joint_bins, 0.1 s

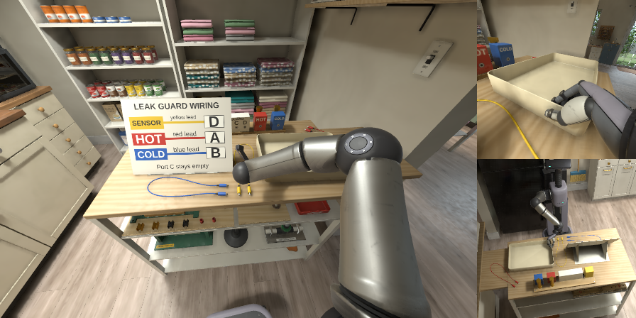R joints 125 25 36 106 61 82 6, 580 -201 892, 70 -9 -71, -3 -100 9, 0, tips 13 32 104, 17 43 105, 3 43 104, -11 40 103. Torso joints 677. Base. Head -10 43. Camera 133 -16 1356, 73 -13 -68, -18 -98 0

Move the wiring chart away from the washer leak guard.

129 129 128 131 128 129 129 2 128 128 128 128 128 128 128 128 128 128 128 128 128 128 128 128 128 128
